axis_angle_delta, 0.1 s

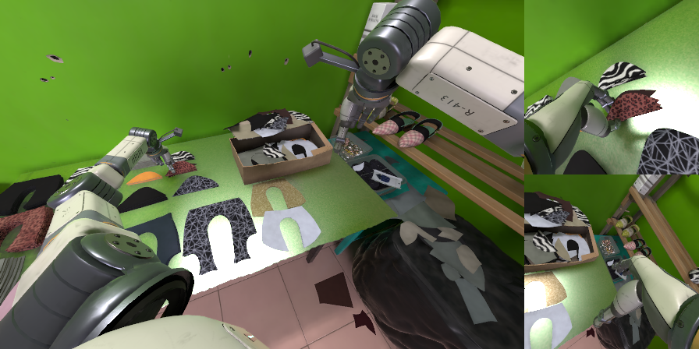R 511 43 327, 0 0 -100, 100 0 0, 96, tips 15 -12 123, 21 106 124, 4 106 125, -13 107 122, -28 104 102. L 377 632 34, -4 -18 -98, -49 -86 17, 17, tips 15 -31 124, 23 -62 126, 6 -63 125, -10 -41 66, -21 -39 60. Camera 109 39 568, 59 33 -74, 49 -87 0

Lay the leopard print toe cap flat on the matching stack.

right position: 0.0 0.0 0.0
left position: 0.0 0.0 0.3; gripper: 6.3; thumb: 0.0 2.5 0.0; index: 0.0 -2.5 0.0; middle: 0.0 -2.5 0.0; ring: 0.0 0.0 0.0; little: 0.0 0.0 0.0
